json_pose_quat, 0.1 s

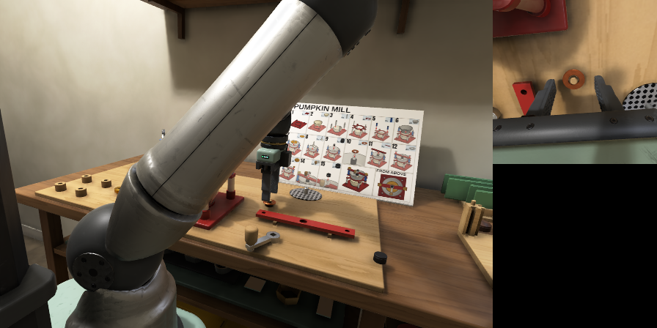R 457 -75 859, 0 0 -100, 100 0 0, 54. Base. Camera -199 -274 1117, 89 37 -26, 39 -92 5
{"arm": {"position": [0.457, -0.075, 0.859], "rotation": [0.001, 0.707, 0.707, 0.001], "gripper": 0.054}, "base": [0.000, 0.000, 0.000]}

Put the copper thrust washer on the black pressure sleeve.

{"arm": {"position": [0.456, -0.076, 0.846]}}
